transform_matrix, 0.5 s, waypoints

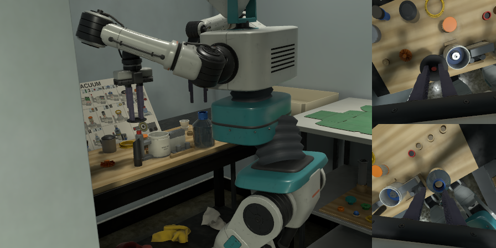R 315 -89 205, 0 1 -100, -79 -62 -1, 40. L 421 145 181, 0 1 -100, -37 -93 -1, 22. Base. Camera -576 1147 512, 59 -76 -25, -80 -60 -6
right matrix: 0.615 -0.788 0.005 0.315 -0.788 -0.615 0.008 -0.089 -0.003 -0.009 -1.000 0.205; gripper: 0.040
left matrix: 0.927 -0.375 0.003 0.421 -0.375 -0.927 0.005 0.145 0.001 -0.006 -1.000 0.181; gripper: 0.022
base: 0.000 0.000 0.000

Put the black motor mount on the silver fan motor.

right matrix: 0.615 -0.788 -0.003 0.309 -0.788 -0.615 0.001 -0.103 -0.003 0.002 -1.000 0.186
left matrix: 0.926 -0.376 0.006 0.391 -0.376 -0.927 -0.003 0.074 0.006 0.000 -1.000 0.144; gripper: 0.000
